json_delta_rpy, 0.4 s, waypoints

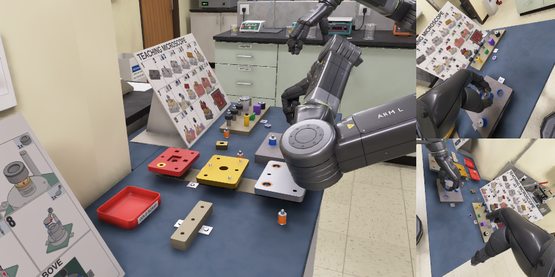R 417 -306 233, 0 0 -100, 71 70 0, 96, tips 15 -12 123, 21 106 124, 4 106 125, -13 107 122, -28 104 102. L 396 -31 84, 0 1 -100, -87 50 1, 12, tips 15 -32 125, 24 -60 126, 6 -60 126, -10 -42 60, -22 -41 54. Base. Camera 265 906 439, 36 -85 -40, -92 -38 -2

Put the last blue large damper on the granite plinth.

{"right": {"position": {"x": -0.1, "y": 0.7, "z": 0.3}, "rotation": {"roll": -0.1, "pitch": -0.1, "yaw": 0.0}, "thumb": {"thumb_x": -0.1, "thumb_y": 0.1, "thumb_z": 0.0}, "ring": {"ring_x": 0.0, "ring_y": -0.1, "ring_z": 0.0}, "little": {"little_x": 0.0, "little_y": -0.1, "little_z": 0.0}}, "left": {"position": {"x": -0.3, "y": -22.1, "z": -28.3}, "rotation": {"roll": -0.2, "pitch": -0.2, "yaw": -0.1}, "grip": 0.00, "thumb": {"thumb_x": -1.1, "thumb_y": -7.0, "thumb_z": -2.0}, "index": {"index_x": 0.0, "index_y": 2.0, "index_z": -1.0}, "middle": {"middle_x": 0.0, "middle_y": 5.0, "middle_z": -2.0}, "ring": {"ring_x": 0.4, "ring_y": -0.6, "ring_z": -0.5}, "little": {"little_x": 1.0, "little_y": 0.0, "little_z": -1.0}}, "base": {"forward": 0.0, "left": -0.1, "turn_left": 0.0}}
